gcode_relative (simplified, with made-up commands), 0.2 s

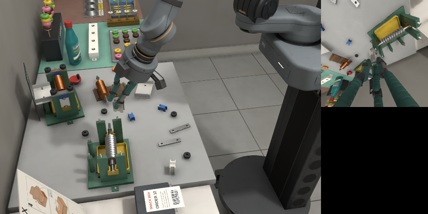R 660 58 190, 43 -19 -88, -7 97 -24, 22. Base. Camera 648 866 821, -12 -76 -64, -99 16 0

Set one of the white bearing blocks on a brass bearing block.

G91 G1 X21.2 Y7.4 Z-2.6 A0.3 B-0.2 C13.9 S19.5
